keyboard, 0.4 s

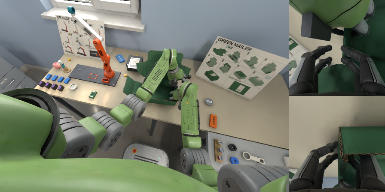R 226 698 385, 4 93 36, -99 0 12, 5, tips 19 -2 145, 18 20 143, -18 19 145, -18 -2 144. L 238 624 447, 45 89 -2, -88 45 13, 21, tips 18 17 145, 18 -20 147, -18 -20 147, -18 19 146. Base. Camera 726, 0 87 49, 100 0 0

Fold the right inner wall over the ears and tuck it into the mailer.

R> a1 f4 s1 x5 L> a5 f15 w1 z10 thumb 0 4 0 ring 0 2 1
